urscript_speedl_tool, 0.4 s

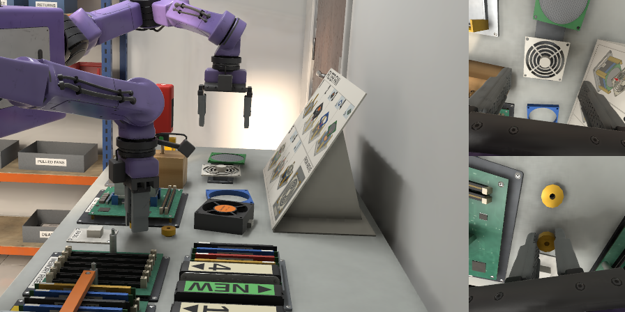R -157 387 1048, 0 100 0, 44 0 -90, 24. L -13 280 1455, 0 100 -1, 100 0 -2, 94. Base. Camera 415, 1 24 97, 100 -4 0

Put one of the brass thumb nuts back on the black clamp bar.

speedl(in_tool([0.001, -0.010, -0.113, 0.00, 0.01, -1.74]), a=5) # right
rq_move(215) # right
speedl(in_tool([0.000, 0.000, 0.000, 0.00, 0.00, 0.00]), a=5) # left
rq_move(0) # left
set_base([0.000, 0.000, 0.000])
